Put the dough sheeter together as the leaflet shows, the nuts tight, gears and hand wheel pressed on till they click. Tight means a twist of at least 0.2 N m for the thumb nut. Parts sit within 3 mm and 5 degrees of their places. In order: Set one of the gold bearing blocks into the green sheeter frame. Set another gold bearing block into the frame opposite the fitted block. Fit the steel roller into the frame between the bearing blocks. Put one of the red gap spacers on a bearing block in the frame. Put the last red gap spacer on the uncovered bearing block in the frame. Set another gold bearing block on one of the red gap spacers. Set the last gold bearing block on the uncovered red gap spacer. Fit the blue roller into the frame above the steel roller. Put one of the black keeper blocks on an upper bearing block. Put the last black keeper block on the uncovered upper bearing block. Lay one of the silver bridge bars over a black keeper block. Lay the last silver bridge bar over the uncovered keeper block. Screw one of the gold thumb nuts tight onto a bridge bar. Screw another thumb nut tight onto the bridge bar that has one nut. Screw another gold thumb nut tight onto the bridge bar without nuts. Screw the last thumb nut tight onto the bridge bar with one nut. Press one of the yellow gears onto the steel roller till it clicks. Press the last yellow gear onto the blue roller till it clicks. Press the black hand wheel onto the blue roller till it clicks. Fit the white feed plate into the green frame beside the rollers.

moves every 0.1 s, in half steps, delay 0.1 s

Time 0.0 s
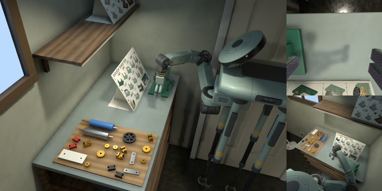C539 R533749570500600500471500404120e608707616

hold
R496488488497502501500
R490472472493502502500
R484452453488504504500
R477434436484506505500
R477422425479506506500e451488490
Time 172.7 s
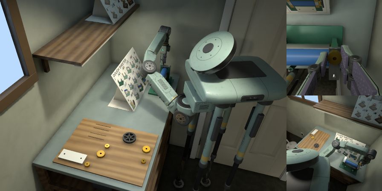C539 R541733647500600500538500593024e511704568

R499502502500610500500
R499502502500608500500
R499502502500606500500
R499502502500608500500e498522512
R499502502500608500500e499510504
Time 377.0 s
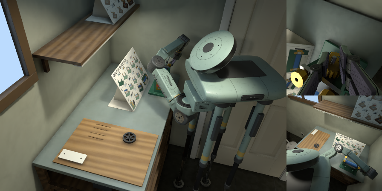C539 R552746655460591508591539513020e524700577

R491502476
hold
hold
R494502485
R496502492
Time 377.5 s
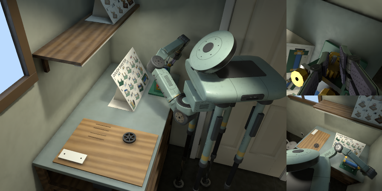C539 R552745654460591509591539513020e523700576

R500502500496498501500
R502500507501500498504
R502500507503502499500
R502496507504502499500
R501478504
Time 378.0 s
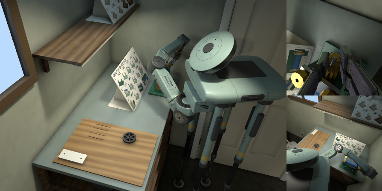C539 R552745655460591509591539513023e524701577

R500452500
R498432493
R495420484e509474486
R486422466501504498500e487480475
R477434448501508496500e462488462
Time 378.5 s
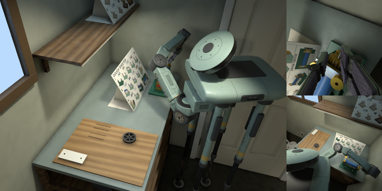C539 R552732654460591510592538513024e526696575

R467452428503514497500e437492441
R461472413504520495500
R459490402504522493500
R458500399503522492500
R458508398503520492500e419530408
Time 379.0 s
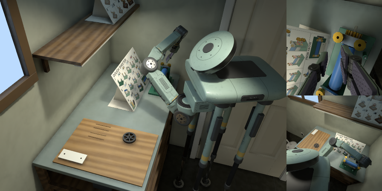C539 R544721635467592519594534501024e510694557

R460514398502520494540e424544412
R459518400502520494540
R458520399501520492540e441542392
R456522397501520492540e451540381
R458522398501520492540e463540370
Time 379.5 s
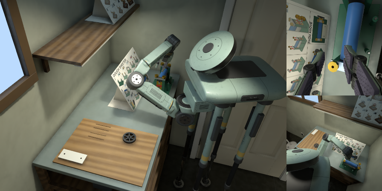C539 R533724608476593528594529484040e491704531

R459522400499520491540e480532356
R459522400499522491533e492536354
R459524400501522492500e505542352
R459526400501520492500e522540345
R461526401499520491500e536542354
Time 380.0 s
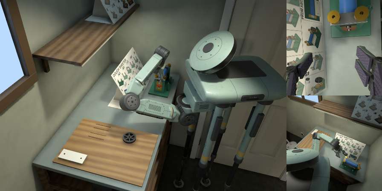C539 R522729581489593534591523466084e486715492

R461526401499520491500e545550365
R459528400499522491500e548562381
R459528402499522491500e557556391
R459528402499522491500e574542392
R458526399499522491500e587528396
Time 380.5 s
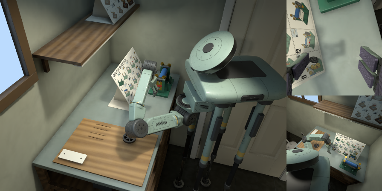C539 R512736554502594535584517449090e499729458

R459526400499522491500e590514414
R461526403498522493500e590504427
R461528403498522493500e585496442
R459528400496522492500e578484454
R459526402496524492500e570470466
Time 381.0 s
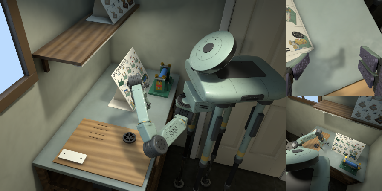C539 R502744527517593534573511433090e523733436

R461526403496524492500e563460477
R459526402496522492500e553454486
R457526401494522494500e544446496
R460526405494522494500e532440504
R463522414496520494500e522442509
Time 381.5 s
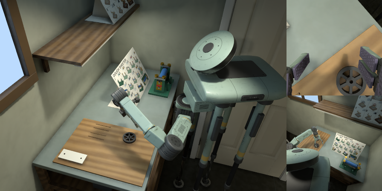C539 R491751501531591527558504419090e539724430

R471516434495516496500e508464509
R481510456496510499500
R490506480496506501500
R496502492
hold
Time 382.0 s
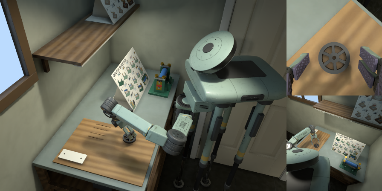C539 R485755485537590521548500412090e541717431

R499500502500500500500
R499504502
R497518501
R497534501e506494500
R497546501e508486503
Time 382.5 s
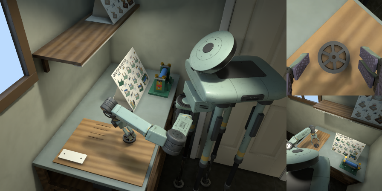C539 R485756485537591520547500412090e541718431

R498552499e505500497
R498546499e502514494
R500534500
R500518500
hold
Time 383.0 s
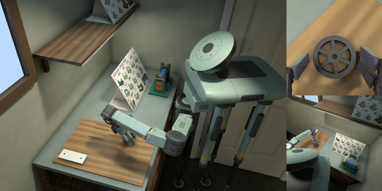C539 R484768485537591520547500412090e541719431

hold
R500500500500500500479
hold
hold
hold
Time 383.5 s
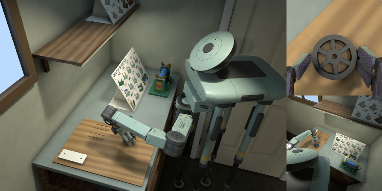C539 R484769485537591520547500412082e541719431

hold
hold
hold
hold
hold
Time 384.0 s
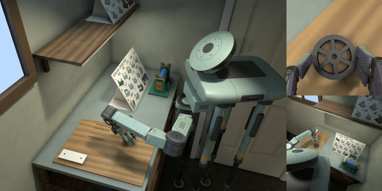C539 R484769485537591520547500412078e541719431

hold
R494486498497500508500
R489474496493500515500
R481468494489500522500
R471472492484500528500
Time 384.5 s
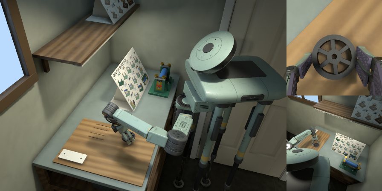C539 R483765484531594517547500412078e543717431

R468478489483500532500
R468480489482498534500
R466484489482498534500
R464486488482500534500e518492497
R463490490482500534500e509512492
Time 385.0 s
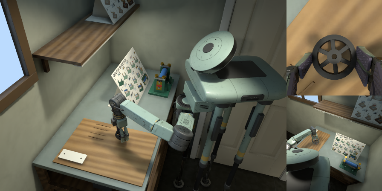C539 R474760481502600501548500412078e548711432

R461490489482500534500e509510492
R460492487482500534500
R460492487482500534500
R460494487482500536500e503520492
R458494486482500536500e495532490
